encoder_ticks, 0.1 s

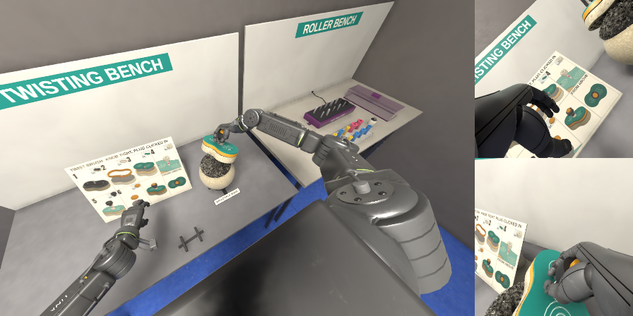R joints 39 50 -45 84 88 -45 17, 581 -221 276, -10 62 -78, 99 11 -4, 7, tips 14 36 102, 18 55 103, 3 57 103, -11 61 101, -23 65 92. L joints 16 51 -59 116 -21 -42 69, 470 150 191, 43 -7 -90, -84 32 -43, 41, tips 12 -12 104, 20 -66 106, 5 -67 105, -8 -34 55, -18 -33 50. Torso joints 927. Base. Head -31 52. Camera 119 -39 790, 52 -32 -79, -52 -85 0
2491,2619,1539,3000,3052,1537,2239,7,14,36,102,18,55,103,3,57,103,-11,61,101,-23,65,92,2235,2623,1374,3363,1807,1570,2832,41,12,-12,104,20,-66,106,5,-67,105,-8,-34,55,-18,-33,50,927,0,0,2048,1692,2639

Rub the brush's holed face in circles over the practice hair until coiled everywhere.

2456,2653,1559,3005,3100,1531,2190,0,15,60,89,17,54,103,4,47,100,-10,59,101,-23,65,92,2233,2625,1374,3366,1805,1569,2833,42,12,-12,104,20,-66,106,5,-67,105,-8,-34,55,-17,-33,49,927,0,0,2048,1693,2639
